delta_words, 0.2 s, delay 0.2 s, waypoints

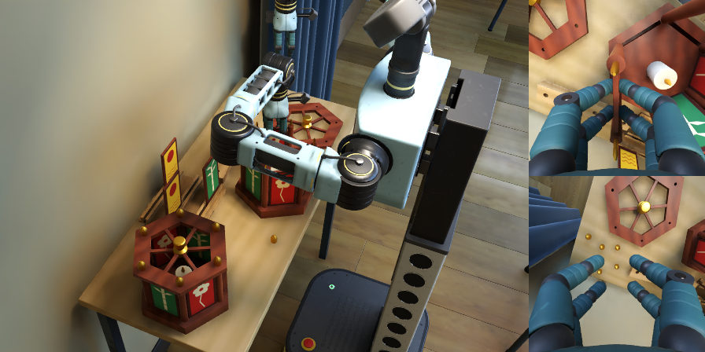R 79 1040 1494, 0 100 0, 5 0 -100, 28, tips 19 -22 131, 19 22 131, -19 21 131, -19 -22 131. L 52 1135 1238, -1 100 3, 14 3 -99, 0, tips 18 7 131, 19 -8 131, -19 -8 131, -19 8 131. Base. Camera 1285, 2 73 68, 100 -2 0

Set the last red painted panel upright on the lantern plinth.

R right 0 tipaway 0 open 1t500500501i500499500m500500500r500500500 L up 1 away 1 tipaway 0 open 3t500503500i500497500m500497500r500503500 B500500500
